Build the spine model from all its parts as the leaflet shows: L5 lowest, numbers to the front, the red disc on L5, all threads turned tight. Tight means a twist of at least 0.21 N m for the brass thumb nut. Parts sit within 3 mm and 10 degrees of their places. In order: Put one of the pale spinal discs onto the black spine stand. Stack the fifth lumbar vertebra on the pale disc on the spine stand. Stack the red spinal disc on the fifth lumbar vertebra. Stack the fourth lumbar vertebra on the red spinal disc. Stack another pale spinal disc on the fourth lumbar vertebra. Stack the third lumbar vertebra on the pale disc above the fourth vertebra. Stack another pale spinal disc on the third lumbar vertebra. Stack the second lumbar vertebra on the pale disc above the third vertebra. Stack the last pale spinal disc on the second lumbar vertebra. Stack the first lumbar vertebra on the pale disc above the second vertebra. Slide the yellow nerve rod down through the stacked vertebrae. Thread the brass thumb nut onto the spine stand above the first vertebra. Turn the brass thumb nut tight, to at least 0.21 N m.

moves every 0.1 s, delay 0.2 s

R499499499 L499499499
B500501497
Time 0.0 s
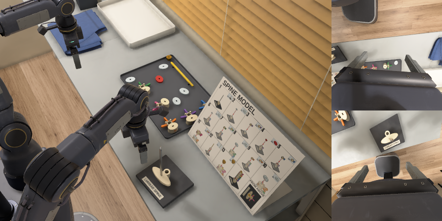C549 R474737418500600500533500406110e435665351 L411724512500600500467500594110e350661463

B498504490
B497508479
B496512468
B495515459
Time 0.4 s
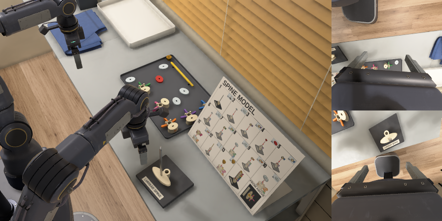C549 R474737416500600500530500405110e433665350 L414724512500600500470500595110e351661465

B493519450
B492522441
B491525434
B491527428
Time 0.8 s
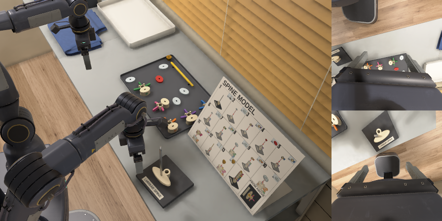C549 R472737407500600500517500401110e422665348 L426724511500600500484500599110e358661473

B491528424
R500500499 B490530418
B490531418
B490532417
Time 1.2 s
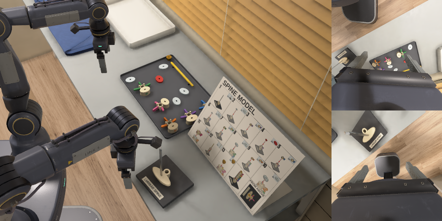C549 R467737394500600500494500400110e405665347 L445724505500600500506500600110e370661483

B490531419
B490530420
B491528424
B491526430
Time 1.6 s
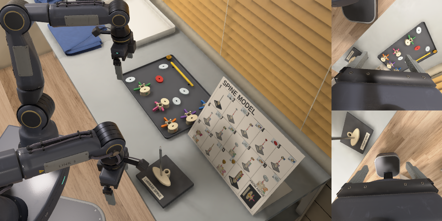C549 R458738381500600500471500404110e387665350 L463724494500600500529500596110e385661490

B492523438
B493521444
B494517454
B495513463
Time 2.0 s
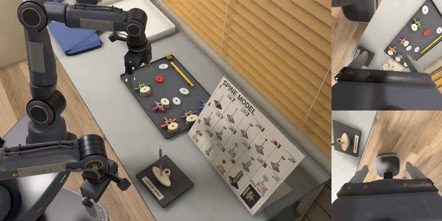C549 R449737373500600500454500411110e374665355 L476724483500600500547500588110e398661494

B496509475
B498506485
hold
hold
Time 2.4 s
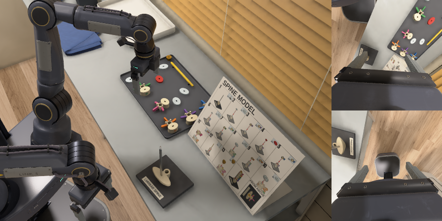C549 R445737370500600500446500416110e368665359 L480724477500600500554500584110e404661494

hold
hold
hold
hold
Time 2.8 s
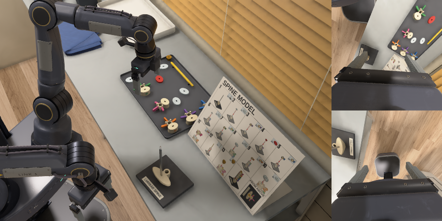C549 R445738369500600500446500416110e368665359 L480724477500600500554500584110e404661494

R495499498 L497500504501499501460
R490499495 L495502510501497502460
R481499491 L492504519502494504460
R474500487 L489507527503491506460
R466499482 L486512536505488509460
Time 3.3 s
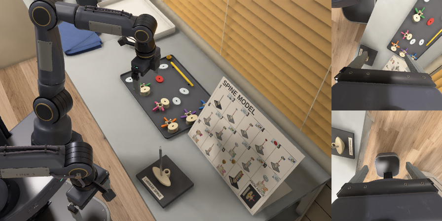C549 R443737369500600500446500416110e367665358 L480724479498600501552500585106e404661494

R461499480 L484516542505486510467
R458499479 L483519545505485511500
R459500479 L483522545504486511500
R463500481 L483526545503486512500
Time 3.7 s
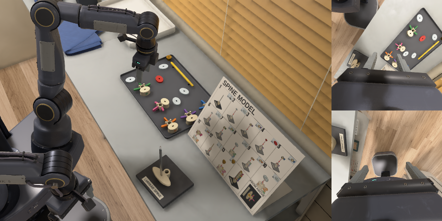C549 R430737362501600500446500416110e354662356 L475729494486599505537500593048e405661494

R469500484 L483527544503486512500
R478499489 L484528542503486511500
R486499493 L484529540502486510500
L485531540501486511500
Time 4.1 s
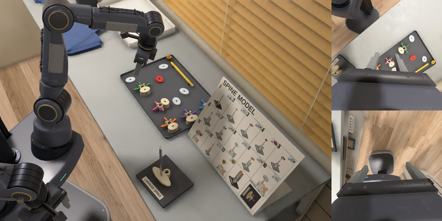C549 R415738354501600500446500416110e339661356 L468740512468595505517501599044e414662492

L485531538500487511500
R499500500 L485533539500488510500
L486533537500488510500
L486533536499488510500
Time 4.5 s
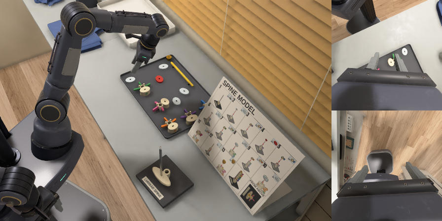C549 R412738352500600500446500416110e336661356 L461755531451587497495501600044e434671494

L486534536499488510500
L486534534498488509500
L488533531498489508500
L490532523499492506500
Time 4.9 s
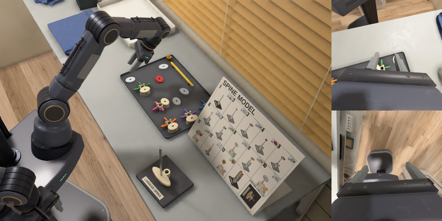C549 R412738352500600500446500416110e336661356 L457767545441580487479500598044e446683501

L493529514499495503500
L496520507500498501500
L498512503
L500506500
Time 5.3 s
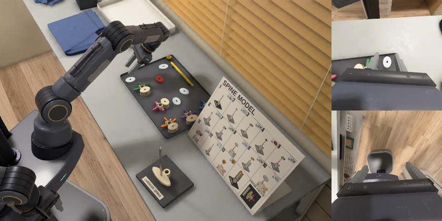C549 R412738352500600500446500416110e336661356 L453782555436573477466500594044e454701512

L499503499500500500500
hold
L499499500
hold
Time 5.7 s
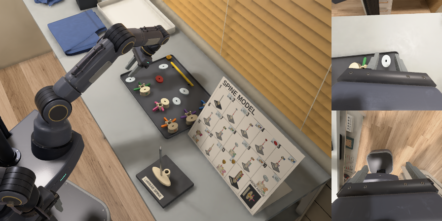C549 R412738352500600500446500416110e336661356 L453785556436573477466500594044e455702512

hold
hold
hold
R498499499 L498498499
R497499499
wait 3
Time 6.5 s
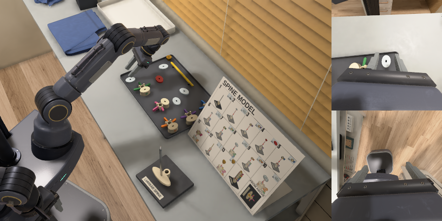C549 R412737352500600500446500416110e335661356 L453785556436573477466500594044e454702512

L499503500
L499507500
L498514500
L498519501
L499520501
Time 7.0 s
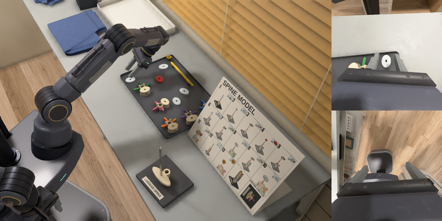C549 R412737352500600500446500416110e335661356 L453787556436573477466500594044e455704513

L499517500
L499512499
L499508499
L499504500
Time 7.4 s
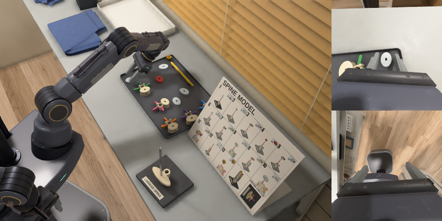C549 R412737352500600500446500416110e335661356 L453795556436573477466500594044e457709514

hold
hold
hold
L499499500500500500494
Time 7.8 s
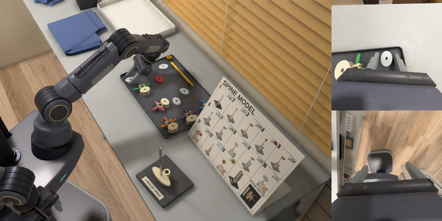C549 R412737352500600500446500416110e335661356 L453797556436573477466500594044e457709514

hold
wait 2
L499499499500500500494
hold
L499499500500500500494
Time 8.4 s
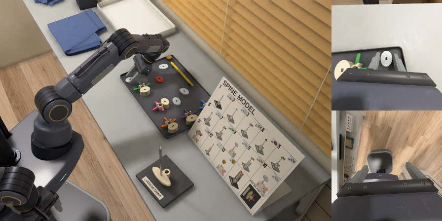C549 R412737352500600500446500416110e335661356 L453797556436573477466500594034e457709514

hold
L499497500
L499492499
L499482497
L499472492500498500500
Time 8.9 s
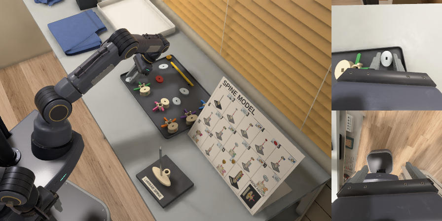C549 R412737352500600500446500416110e335661356 L453796556436573477466500594034e457709514

L501465482500495499500
L502462469500491500500
L503463459500489500500
L504465455500487500500
